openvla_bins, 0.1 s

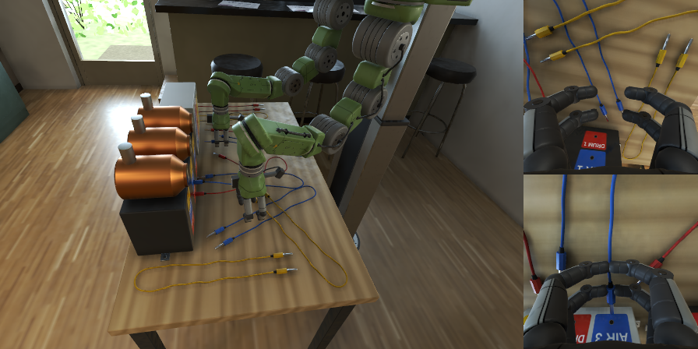R -169 -130 1116, -8 75 66, 14 66 -73, 0, tips 18 -7 130, 18 5 130, -18 11 129, -18 -12 129. L -34 101 755, -5 75 66, 29 64 -71, 34, tips 18 25 131, 18 -25 131, -18 -25 131, -18 25 131. Base. Camera 672, 6 -75 -66

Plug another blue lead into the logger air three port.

127 128 128 128 128 128 0 128 128 128 128 128 128 128 128 128 128 128 128 128 128 128 128 128 128 67 128 128 128 128 128 128 128 128 128 128 128 128 128 128 128
